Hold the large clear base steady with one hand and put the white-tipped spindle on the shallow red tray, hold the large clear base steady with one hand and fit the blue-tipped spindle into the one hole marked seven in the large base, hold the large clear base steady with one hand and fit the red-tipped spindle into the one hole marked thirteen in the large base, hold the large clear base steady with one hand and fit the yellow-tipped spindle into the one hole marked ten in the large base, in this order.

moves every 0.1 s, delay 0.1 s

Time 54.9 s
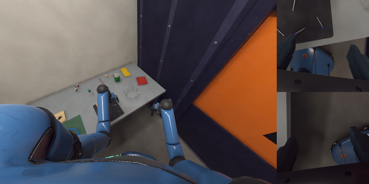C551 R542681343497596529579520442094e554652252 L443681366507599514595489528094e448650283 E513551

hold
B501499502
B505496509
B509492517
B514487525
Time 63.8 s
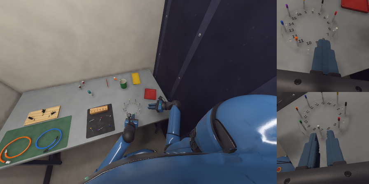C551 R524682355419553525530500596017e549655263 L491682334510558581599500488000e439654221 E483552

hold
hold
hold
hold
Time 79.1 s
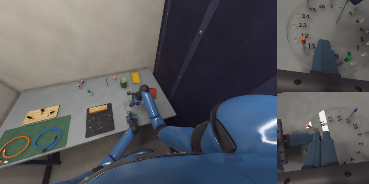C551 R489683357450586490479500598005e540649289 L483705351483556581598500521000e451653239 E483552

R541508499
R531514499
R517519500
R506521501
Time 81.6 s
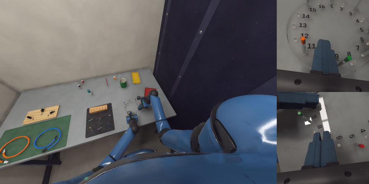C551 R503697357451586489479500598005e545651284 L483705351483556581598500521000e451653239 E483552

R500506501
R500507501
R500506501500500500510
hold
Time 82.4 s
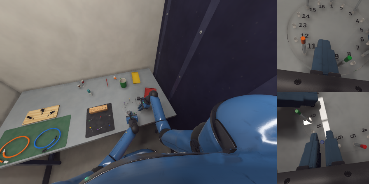C551 R503700357451586489479500598015e545651284 L483705351483556581598500521000e451653239 E483552

hold
hold
R500494500
R500487501
R500482501
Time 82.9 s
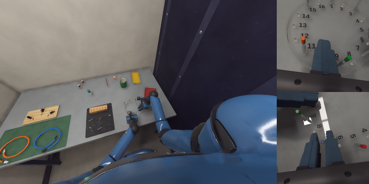C551 R503698357451586489479500598015e545651284 L483705351483556581598500521000e451653239 E483552

R500479503
R503479515
R507482529
R509491536
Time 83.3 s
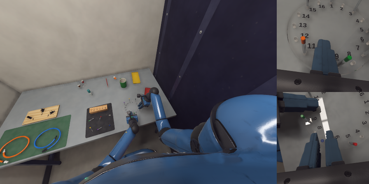C551 R504689361451586490479500598015e544649292 L483705351483556581598500521000e451653239 E483552

R508501536
R506508525
R503511513
R501508504
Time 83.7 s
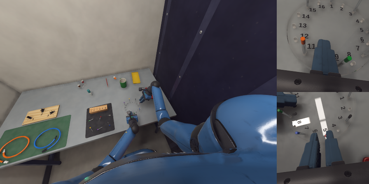C551 R507690373451586489479501598015e544644301 L483705351483556581598500521000e451653238 E483552

hold
hold
hold
R498505501
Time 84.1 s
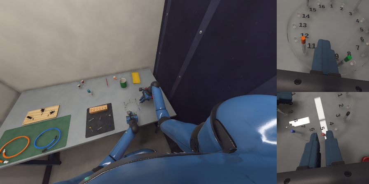C551 R507691374451586489479500598015e544644301 L483705351483556581598500521000e451653239 E483552

R496510500
R494515499
R493517498501500499500
R494515499
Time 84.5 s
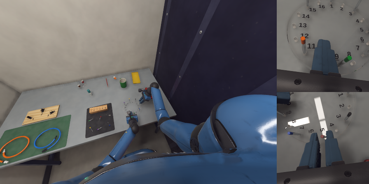C551 R505696373451586489479500598015e544645300 L483705351483556581598500521000e451653239 E483552

R495511500500500500500
R498506500
hold
hold
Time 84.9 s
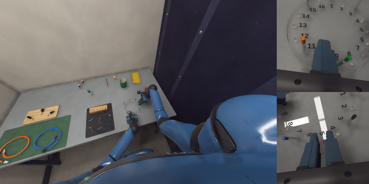C551 R504700373451587490479500598015e543645300 L483705351483556581598500521000e451653239 E483552

R500500501500500500486
hold
hold
hold
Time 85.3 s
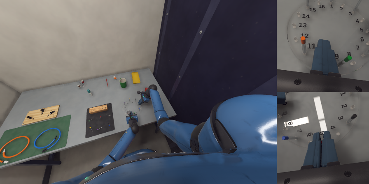C551 R504700373451587490479500598005e543645300 L483705351483556581598500521000e451653239 E483552

hold
hold
R500499501
R500497501
R500495501
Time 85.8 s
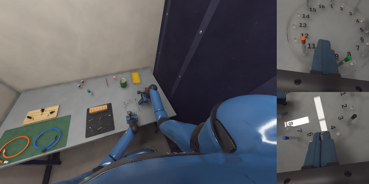C551 R504699373451587490479500598005e543645300 L483705351483556581598500521000e451653239 E483552

R500494501
R500493501
R500492501
R500489501
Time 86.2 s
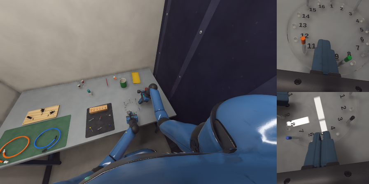C551 R504696373451587490479500598005e543645300 L483705351483556581598500521000e451653239 E483552

R498487500
R492485498
R483486495
R470492490
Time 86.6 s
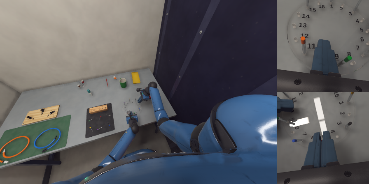C551 R500689372451587490479499598005e542645299 L483705351483556581598500521000e451653239 E483552

R459497486
R455500484
R454500484
R454500484
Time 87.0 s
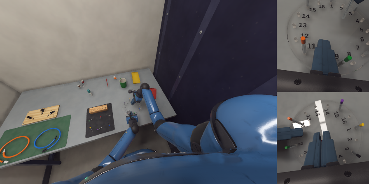C551 R484688366452587490479500598005e538646297 L483705351483556581598500521000e451653239 E483552

R456501485
R464507488
R475512491
R487514496
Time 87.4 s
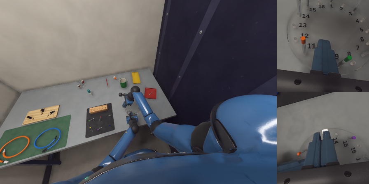C551 R466690360452587490479500598005e531645295 L483705351483556581598500521000e451653239 E483552

R497514500
R501509501
hold
R500500501
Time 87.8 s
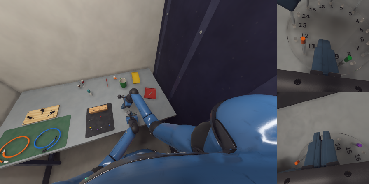C551 R464695359451587490479500598005e530645295 L483705351483556581598500521000e451653239 E483552

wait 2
R500501501
R499502500
R499503500
R500504501
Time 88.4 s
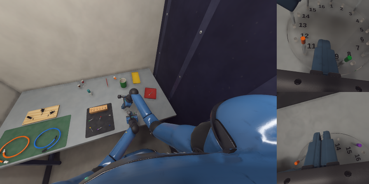C551 R464695359451587490479500598005e530645295 L483705351483556581598500521000e451653239 E483552

R500505501
R500505501
hold
hold
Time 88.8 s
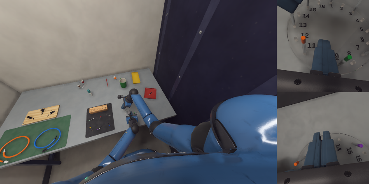C551 R464697359451587490479500598005e530645295 L483705351483556581598500521000e451653239 E483552

hold
hold
R500504501
R500507501
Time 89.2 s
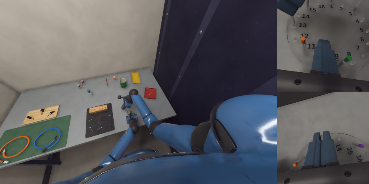C551 R464697359452587490479500598005e530645295 L483705351483556581598500521000e451653239 E483552

R499507501
R499506501500500500510
R500503501500500500509
hold
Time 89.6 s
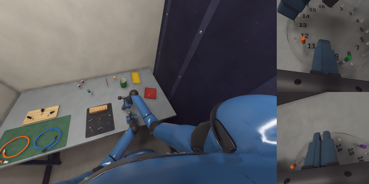C551 R464700359452587490479500598005e530645295 L483705351483556581598500521000e451653239 E483552

hold
hold
hold
hold
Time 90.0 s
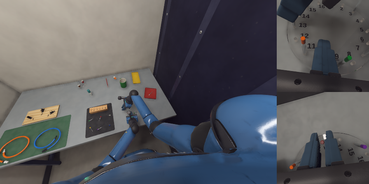C551 R464700359451587490479500598014e530645295 L483705351483556581598500521000e451653239 E483552

hold
hold
R499495501
R499488501
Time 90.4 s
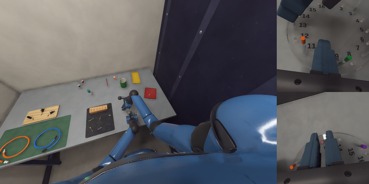C551 R464700359451587490479500598014e530645295 L483705351483556581598500521000e451653239 E483552

R500481501
R502478502500500501500 L498505499
R513479509499501503500 L498495499
R524482516499502506495 L499482499
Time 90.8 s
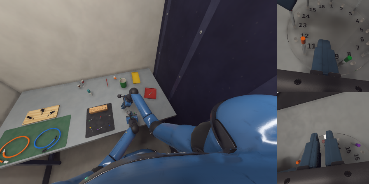C551 R465691359450586490479499598014e532646295 L483705351483557581598500521000e451653238 E483552

R529488520498503511500 L501466501
R531496521497504515493 L500460502
R531500521498505517500 L498466515498500500500
R530501521498505517500 L495478530494501500510
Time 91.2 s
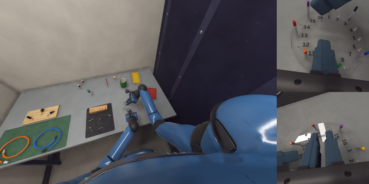C551 R476687367437577490484500599014e537646296 L483692351483558580598500521000e450653237 E483552

R529504520497505516495 L494491537489503499508
R525509519498505514500 L494500539485504497512
R515520512499503508500 L494503539483505497500
R505528504 L494502536483505497515
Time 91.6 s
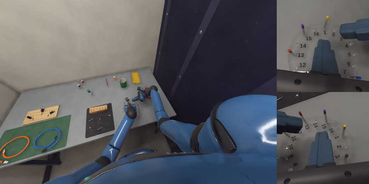C551 R490690376419558494492500600000e545644301 L480687368488572568599501516005e456649257 E483552

R500530500500500500500 L495501531485505497500
R500528499 L495502526487504498500
R500520499 L497506517491502499500
R500513499 L499509509496501499500
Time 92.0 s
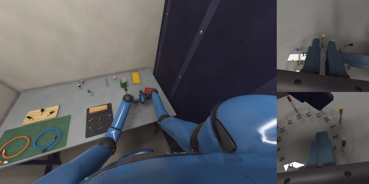C551 R490702376418557493492500600000e545642305 L478688380495585553600500510015e458642273 E483552

R500509500 L500507503
R500506500 L500501500500500500500
R500506498
hold
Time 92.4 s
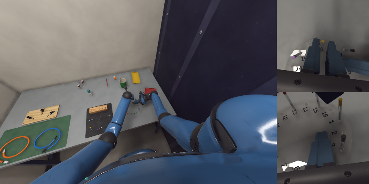C551 R490705377418557494492499600000e544641308 L478691383496587550600500509015e459640277 E483552

hold
hold
hold
hold
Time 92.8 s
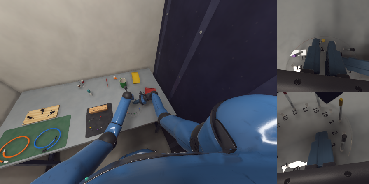C551 R490705377418557494492499600000e545641308 L478691383496587550600500509015e459640277 E483552

L499501502
L499501502
hold
hold
L501505503
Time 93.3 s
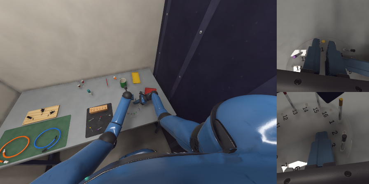C551 R490705377418557494492499600000e545641308 L478691384496587550600500509015e459639278 E483552

L501510506500501500500
L500514508
L499516509
L500514507
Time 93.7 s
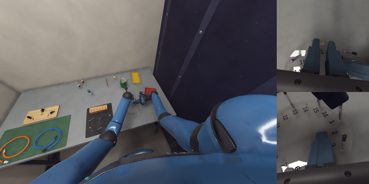C551 R490705377418557494492499600000e545641308 L478695385496587550600500508015e459638280 E483552

L500511505
L500505503
hold
L500501501
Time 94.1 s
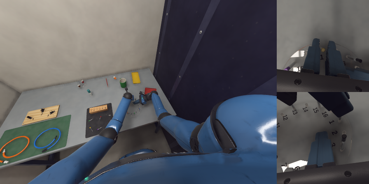C551 R490705377418557494492499600000e545641308 L478699388496587550600500508015e459636282 E483552

L500501501500500500485
hold
hold
hold
hold
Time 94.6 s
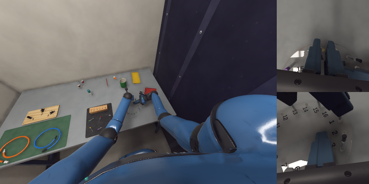C551 R490705377418557494492499600000e545641308 L478699388496586550600500508005e460636282 E483552

hold
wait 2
L500499501
L500498501
L500496501
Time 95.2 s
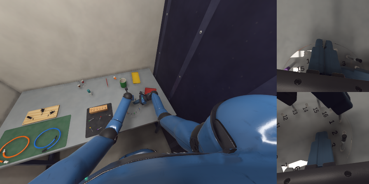C551 R490705377418557494492499600000e545641308 L478699388496586550600500508004e460636282 E483552

L500494501
L500493501
L500492501
L500489501
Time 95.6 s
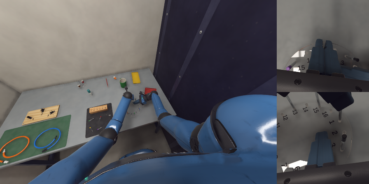C551 R490705377418557494492499600000e545641308 L478697388496586550600500508004e459636282 E483552

L500486499
L501485493
L503486484
L505492471
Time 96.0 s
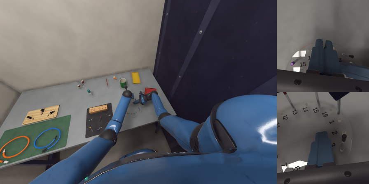C551 R490705377418557494492499600000e545641308 L478690385496586550600500508004e459639277 E483552

L506498459
L507501453
L507501452
L507501453499500500500
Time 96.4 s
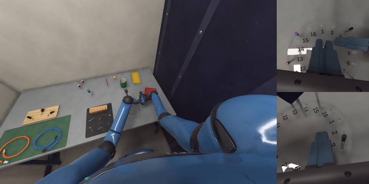C551 R490705377418557494492499600000e545641308 L481688369496586550600500508004e457646265 E483552

L507502456
L506507464
L504513475
L502516488
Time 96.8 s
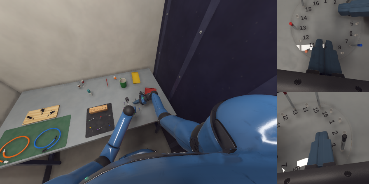C551 R490705377418557494492499600000e545641308 L484690348496587550600500508004e453652247 E483552

L500515497
L500510500
hold
hold
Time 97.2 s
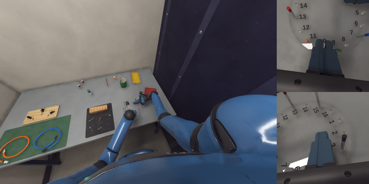C551 R490705377418557494492499600000e545641308 L484695346496587550600500508004e452652245 E483552

hold
L499501502
L499502502
L500503502
L500504501
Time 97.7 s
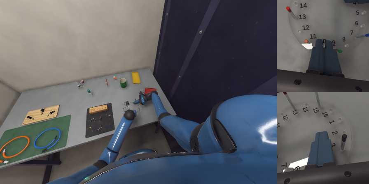C551 R490705377418557494492499600000e545641308 L484695346496587550600500508004e452652246 E483552

L500504501
L500505501
L500505501
hold
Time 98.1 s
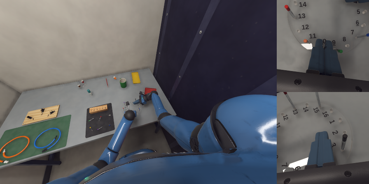C551 R490705377418557494492499600000e545641308 L484697347496587550600500508004e452652246 E483552

hold
hold
L500503501
L500506501
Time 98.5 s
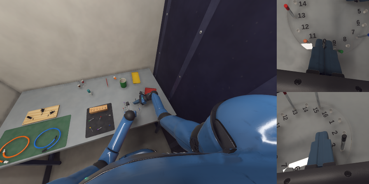C551 R490705377418557494492499600000e545641308 L484698346496587550600500508004e452652245 E483552

L499507501
L500506501500500500510
L500504501500500500509
hold
